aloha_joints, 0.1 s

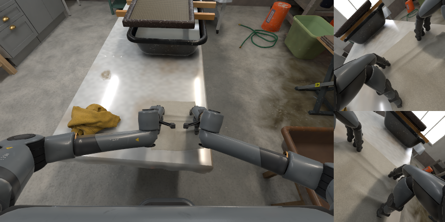R joints 20 48 -61 108 3 -59 73, 513 -138 739, 2 0 -100, 100 4 2, 96, tips 17 -9 122, 29 101 125, 6 107 124, -18 104 121. L joints 37 40 -78 102 6 -63 84, 516 37 740, 2 -1 -100, -99 10 -2, 96, tips 17 10 122, 29 -102 125, 6 -107 124, -18 -105 122. Torso joints 651. Base. Head 0 55. Camera 120 0 1395, 58 0 -82, 0 -100 0
[0.644, 0.691, -1.358, 1.788, 0.101, -1.100, 1.463, 1.00, 0.017, 0.010, 0.122, 0.029, -0.102, 0.125, 0.006, -0.107, 0.124, -0.018, -0.105, 0.122, 0.355, 0.841, -1.073, 1.888, 0.058, -1.027, 1.278, 1.00, 0.017, -0.009, 0.122, 0.029, 0.101, 0.125, 0.006, 0.107, 0.124, -0.018, 0.104, 0.121, 0.651, 0.000, 0.000, 0.000, 0.001, 0.959]

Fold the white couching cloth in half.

[0.648, 0.684, -1.359, 1.774, 0.125, -1.094, 1.454, 0.77, 0.017, -0.002, 0.124, 0.028, -0.088, 0.125, 0.006, -0.094, 0.125, -0.017, -0.094, 0.121, 0.360, 0.838, -1.075, 1.877, 0.079, -1.024, 1.270, 0.72, 0.017, 0.007, 0.124, 0.028, 0.088, 0.125, 0.006, 0.093, 0.125, -0.017, 0.092, 0.121, 0.650, 0.000, 0.000, 0.000, 0.003, 0.959]
